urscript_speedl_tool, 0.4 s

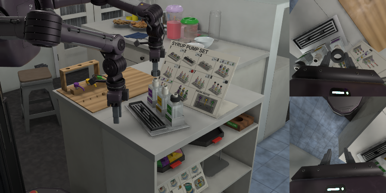R -112 623 1129, 0 100 0, 11 0 99, 40. L 43 601 1532, 0 100 0, 10 0 99, 42. Base. Camera 783, -1 43 90, 100 1 0

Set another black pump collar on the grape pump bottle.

speedl(in_tool([-0.001, 0.000, 0.001, 0.00, 0.00, 0.00]), a=5) # right
rq_move(161) # right
speedl(in_tool([0.004, -0.001, 0.067, 0.00, 0.00, 0.00]), a=5) # left
rq_move(180) # left
set_base([0.000, 0.000, 0.000])
